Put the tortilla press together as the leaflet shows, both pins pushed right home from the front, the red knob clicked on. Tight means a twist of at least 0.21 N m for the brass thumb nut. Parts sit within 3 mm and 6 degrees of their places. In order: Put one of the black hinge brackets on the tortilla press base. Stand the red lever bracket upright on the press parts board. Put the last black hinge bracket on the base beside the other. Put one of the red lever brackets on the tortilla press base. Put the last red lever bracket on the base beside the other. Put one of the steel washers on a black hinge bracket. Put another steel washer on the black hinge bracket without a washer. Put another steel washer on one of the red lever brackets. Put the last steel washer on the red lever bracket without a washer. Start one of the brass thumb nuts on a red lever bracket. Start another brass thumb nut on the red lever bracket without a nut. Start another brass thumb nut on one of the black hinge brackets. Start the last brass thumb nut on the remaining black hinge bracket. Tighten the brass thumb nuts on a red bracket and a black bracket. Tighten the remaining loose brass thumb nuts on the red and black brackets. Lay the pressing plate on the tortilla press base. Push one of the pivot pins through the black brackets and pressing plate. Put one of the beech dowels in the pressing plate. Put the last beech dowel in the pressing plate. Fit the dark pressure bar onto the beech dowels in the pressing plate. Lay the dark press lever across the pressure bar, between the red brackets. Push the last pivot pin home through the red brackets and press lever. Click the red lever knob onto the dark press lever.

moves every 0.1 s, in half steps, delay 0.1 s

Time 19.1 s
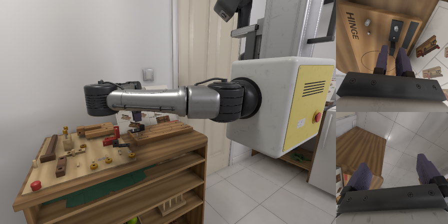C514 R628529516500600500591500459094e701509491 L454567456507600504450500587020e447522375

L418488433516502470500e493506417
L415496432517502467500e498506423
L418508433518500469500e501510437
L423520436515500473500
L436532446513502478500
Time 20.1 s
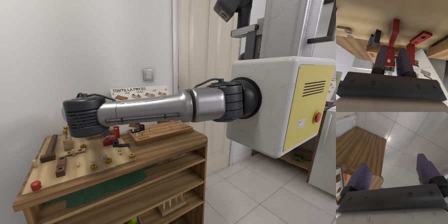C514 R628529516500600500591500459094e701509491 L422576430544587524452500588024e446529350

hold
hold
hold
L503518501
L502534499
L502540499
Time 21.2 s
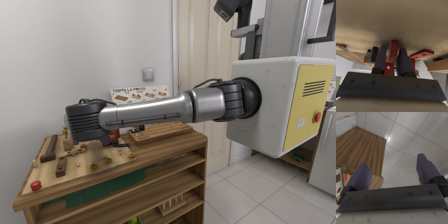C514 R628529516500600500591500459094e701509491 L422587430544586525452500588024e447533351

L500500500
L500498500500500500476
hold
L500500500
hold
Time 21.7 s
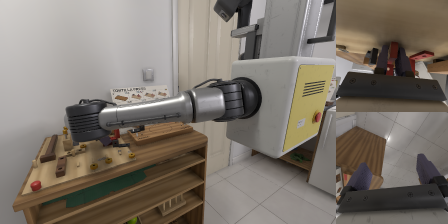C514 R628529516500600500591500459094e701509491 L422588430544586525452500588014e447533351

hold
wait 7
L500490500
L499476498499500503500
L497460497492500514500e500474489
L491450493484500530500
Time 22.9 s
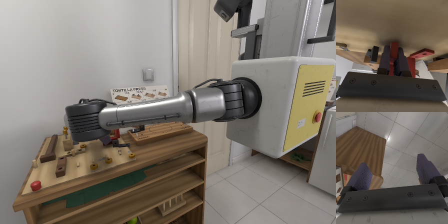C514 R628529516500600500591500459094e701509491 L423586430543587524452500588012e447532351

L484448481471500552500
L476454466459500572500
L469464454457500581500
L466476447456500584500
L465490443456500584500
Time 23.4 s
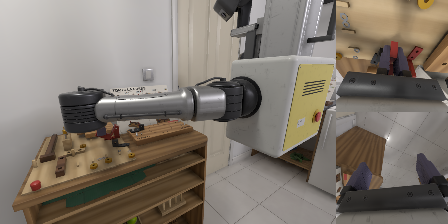C514 R628529516500600500591500459094e701508491 L418574423492600496452500588012e447524347

L466500440454500585500e499502498
L468508440455500582500e500508500
L470514445460500574500e500516504
L479522459473500547500e500514500
L490524474488500520500
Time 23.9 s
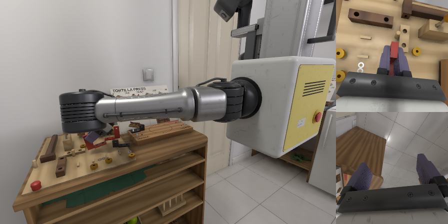C514 R628529516500600500591500459094e701508491 L409574408432564463452499588012e447526346

L495524487
L496522495
L500514500
hold
hold
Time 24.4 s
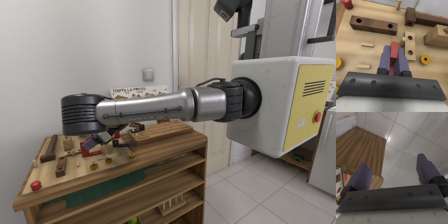C514 R628529516500600500591500459094e701508491 L407580403424550458452500588012e447528346

hold
L500502500500500500510
hold
hold
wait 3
L505488502
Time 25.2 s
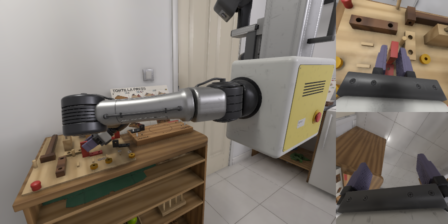C514 R628529516500600500591500459094e701508491 L407580403424550458452500588022e447528346

L516470509
L525458514501502497500
L529456519503502492500
L534472525512508476500
L543498537521516451500
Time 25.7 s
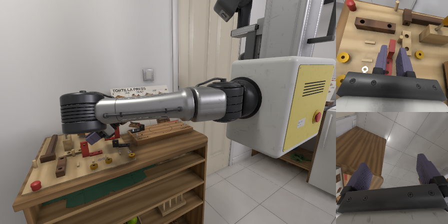C514 R628529516500600500591500459094e701508491 L412572406425553460453500588022e447526346

L548516541527522433506
L552522544530524424500
L552524546528524418500
L555524547523524418500
L551518542519522433500e496498512
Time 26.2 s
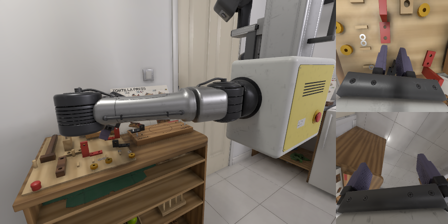C514 R628529515500600500591500459094e701508491 L425575417466593489471501596025e448524341

L541510533511514457500e496496517
L526506522505506479500
hold
hold
L500500500
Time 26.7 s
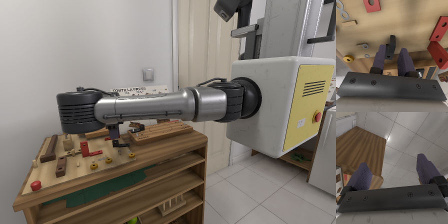C514 R628529516500600500591500459094e701508491 L434578425500600500482500598028e447524345

hold
L500510500
L500526500
L500536500
L500536500
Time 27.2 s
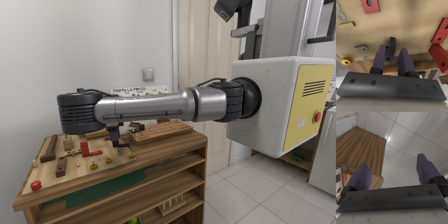C514 R628529516500600500591500459094e701508491 L434580425500600500482500598028e447525345

L500530500
L499524498500502500500
L499516498
hold
hold
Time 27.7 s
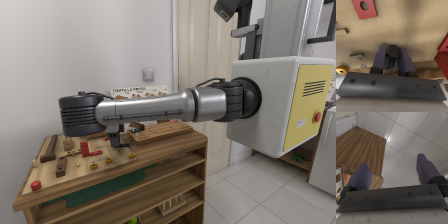C514 R628529516500600500591500459094e701508491 L434588425500600500483500598028e447527345

L500500500500500500472
hold
hold
hold
hold
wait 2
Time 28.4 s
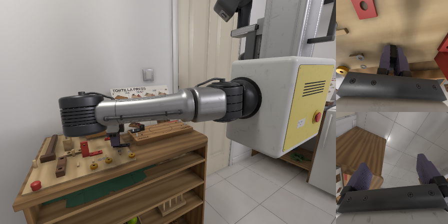C514 R628529516500600500591500459094e701508491 L434588425500600500483500598012e447527345

hold
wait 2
L501478502500498500500
L503456503500490500500
L512450508500460500500
L520456513500428500500
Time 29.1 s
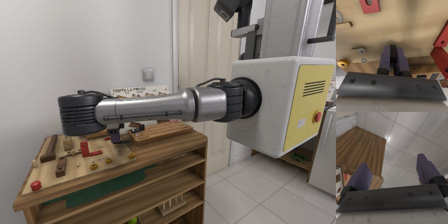C514 R628529516500600500591500459094e701508491 L434582425500600500476500597012e447526345

L526466518500412500500
L529476519500410500500e497490514
L529484519500410500500e495488515
L527488519502410499500
L527490519502410499500
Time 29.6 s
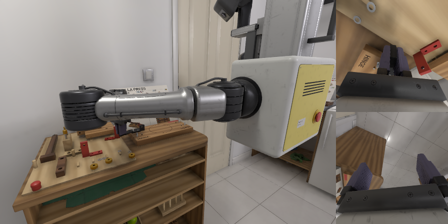C514 R628529516500600500591500459094e701508491 L441575430499600500412499548012e447523348

L528492517499408498500
L528496517499408498500
L526496518500410500500
L526496518500408500500e497494519
L526496518500408500500e497494520
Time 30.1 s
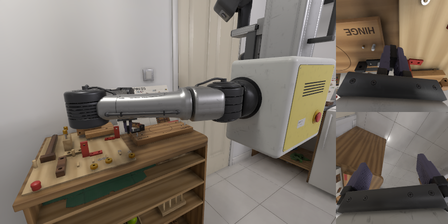C514 R628529516500600500591500459094e701508491 L448574434500600500404500474012e446524353

L526496518500410500500e499498520
L528500517500408500500e499500520
L529500519500408500500e498500522
L530500521500408500500e501500523
L531500520500408500500e499500524
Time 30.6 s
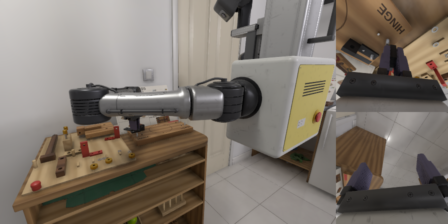C514 R628529516500600500591500459094e701508491 L456573440500600499465499406012e446523358

L534500521500408500500e499500526
L535502523500410500500e501500530
L538504526501416502500e502500532
L535504523501444502500
L529504519500474500500
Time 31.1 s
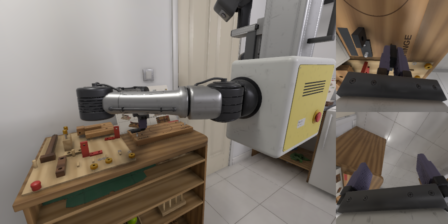C514 R628529516500600500591500459094e701508491 L466574446500600500544500410012e446523366

L516502509500490500500
L505500502
hold
hold
hold
L498510501
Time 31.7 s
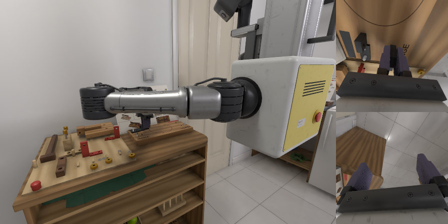C514 R628529516500600500591500459094e701508491 L469575448500600500550500413012e446524370

L498520501
L500524500
L500522500
L498522501
L498518501
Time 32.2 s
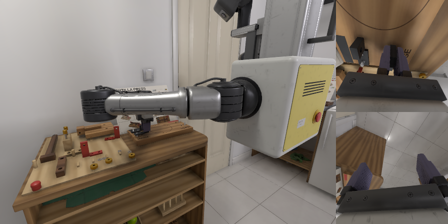C514 R628529516500600500591500459094e701508491 L469580448500600500550500413012e446526370

L500510500
hold
hold
L500502500500500500510
L500502500500500500508
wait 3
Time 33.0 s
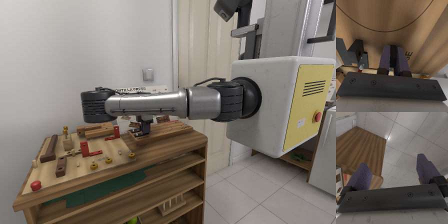C514 R628529516500600500591500459094e701508491 L469582448500600500550500413013e446527370

hold
L500488500
L500464500
L497448499
L491448493
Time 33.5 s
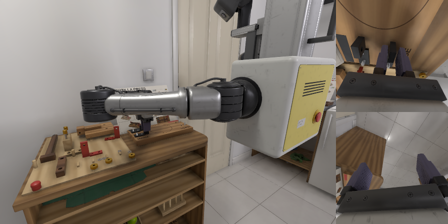C514 R628529516500600500591500459094e701508491 L469579448500600500550500413020e446526370

L473458481
L449468464e498482451
L428478449500500500508
L414486439
L407494433
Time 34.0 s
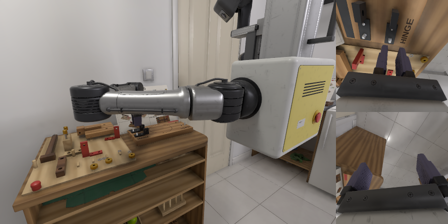C514 R628529516500600500591500459094e701509491 L456568439500600500550500413020e446521360

L405500432500502500500
L405502432
L403502433
L403504433
L405504432498502501500e511498461
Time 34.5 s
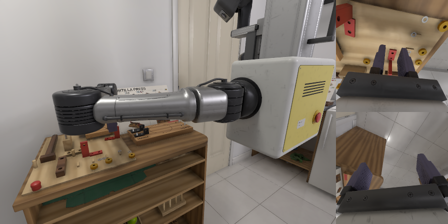C514 R628529516500600500591500459094e701509491 L430568420500600500549500413028e448523342

L410504436e509496468
L420504443e507500480
L437504456e504502488
L458500469e505500491
L476500484e500498496
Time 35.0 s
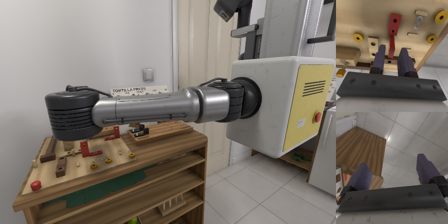C514 R628529515500600500591500459094e701509491 L409569405500600500548499412028e450523334

L490500495
hold
hold
hold
L500524500
L500548500
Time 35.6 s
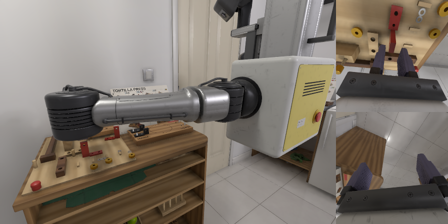C514 R628529516500600500591500459094e701508491 L407569403500600500548500412028e450523334

L502554499
L502548499
L500538500
L500528500
L500516500
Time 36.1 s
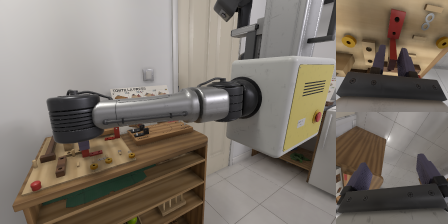C514 R628529516500600500591500459094e701508491 L407580403500600499548499412028e450525334

hold
hold
L500500500500500500472
hold
hold
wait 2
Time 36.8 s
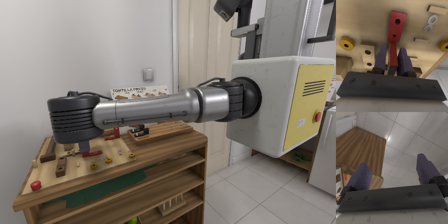C514 R628529516500600500591500459094e701508491 L407583404500600500548500412019e450525335

hold
hold
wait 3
L503478501
L509458507
L527450526
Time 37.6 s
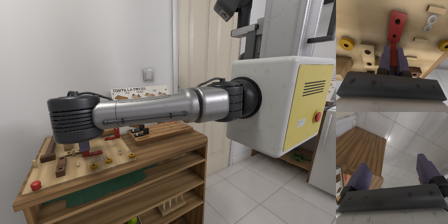C514 R628529516500600500591500459094e701508491 L408583403500600499548499412012e450525334

L550452545
L572456562
Re498500501 L584460572e492486533
L590466576
L593468577502498499500
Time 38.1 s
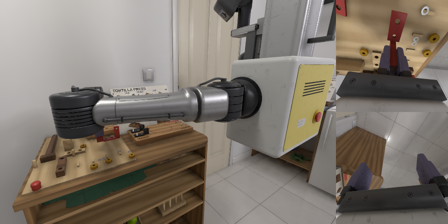C514 R628529516500600500591500459094e701508491 L423570416500600499548500412012e448523339

L594474579
L594478579
L594482579e495486575
L595484579
L595486579
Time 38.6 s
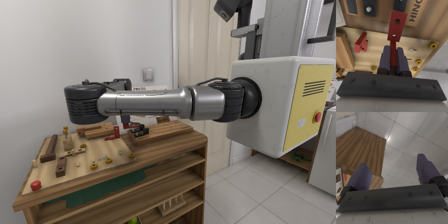C514 R628529516500600500591500459094e701509491 L448563438500600500549500413012e446520356

L594490581
L594494581e514492602
L595498579500498500500e520490600
L595504579e527492601
L595508579e534498603
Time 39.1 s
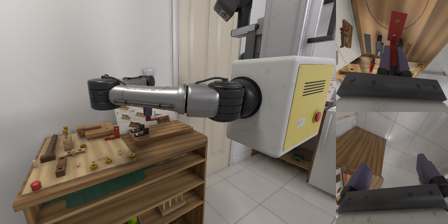C514 R628529516500600500591500459094e701508491 L474561460500600500550500413012e448518383

L594512579e539506599
L591518578e547506598
L584524570e546508585
L573526559e543514571
Re502496499 L552522544e535512551
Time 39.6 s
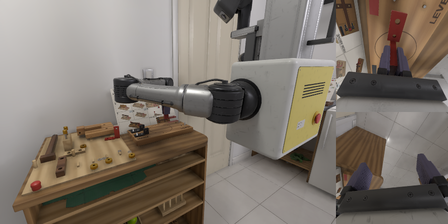C514 R628529516500600500591500459094e701509492 L498566481500600499550500413012e459519410

L533520528e523510532
L513508510
hold
hold
hold
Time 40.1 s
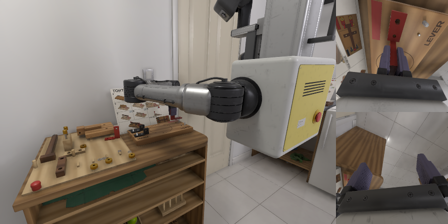C514 R628529515500600500591500459094e701508491 L507569488500600500550500413012e465521418

L499510503
L499522503
L500524500
L500522500
L500520500
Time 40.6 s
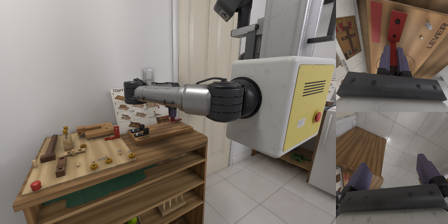C514 R628529516500600500591500459094e701508491 L506573489500600500550500413012e465523418

L500518500
L498510501
hold
hold
hold
